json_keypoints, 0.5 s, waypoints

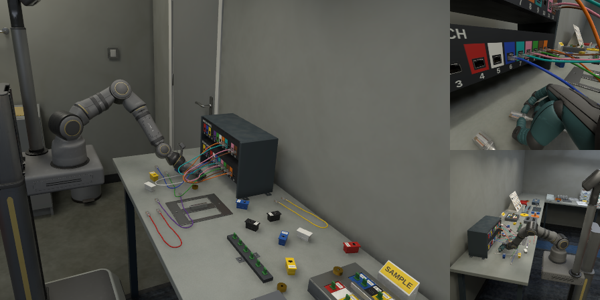R 594 -137 -1, 65 20 -73, 30 -95 0, 2, tips 15 27 90, 17 47 92, 5 36 55. Base. Camera -11 -1476 706, 44 82 -36, 89 -45 5
{"arm": {"points": [516.5, -161.2, 86.8, 591.0, -126.2, -1.3, 597.6, -147.0, -1.2], "thumb": [14.7, 27.4, 90.0], "index": [16.8, 47.2, 92.0], "middle": [5.2, 36.4, 55.3]}, "base": [0.0, 0.0, 0.000]}

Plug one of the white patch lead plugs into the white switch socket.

{"arm": {"points": [516.5, -161.2, 111.8, 591.3, -127.0, 23.7, 597.3, -146.1, 23.8], "thumb": [15.0, 34.4, 86.9], "index": [17.3, 39.4, 87.6], "middle": [5.3, 37.4, 52.6]}, "base": [0.0, -0.1, 0.000]}
